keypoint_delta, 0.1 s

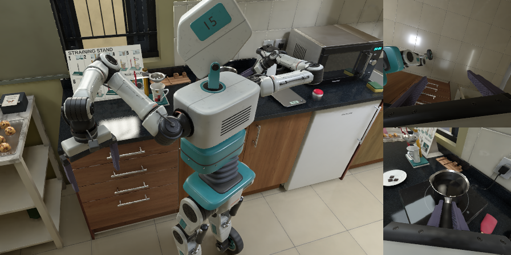R 320 811 1547, -68 67 30, 40 0 91, 26. L -281 678 601, 0 100 0, -75 0 -66, 128. Base. Camera 1850, 2 62 79, 100 -3 0

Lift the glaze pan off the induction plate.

R502492499506496525486496479 L500500499 B500500500
